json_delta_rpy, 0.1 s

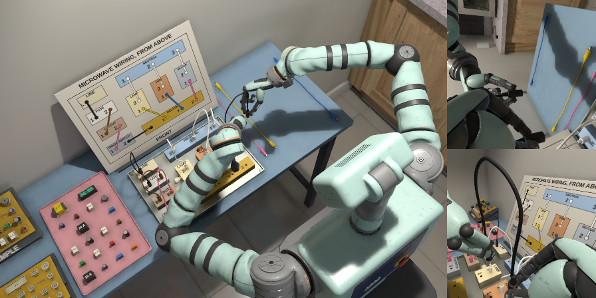R 511 -21 230, -36 56 -74, 82 57 4, 0, tips 13 31 104, 13 49 105, 6 38 53. L 506 61 232, 64 11 -76, -17 99 0, 2, tips 13 -29 104, 13 -48 105, 5 -38 53. Base. Camera -51 389 1289, 42 -23 -88, -58 -81 -6

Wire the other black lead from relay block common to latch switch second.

{"right": {"grip": 0.00}, "left": {"grip": 0.00}, "base": {"forward": -7.3, "left": 28.7, "turn_left": 0.0}}
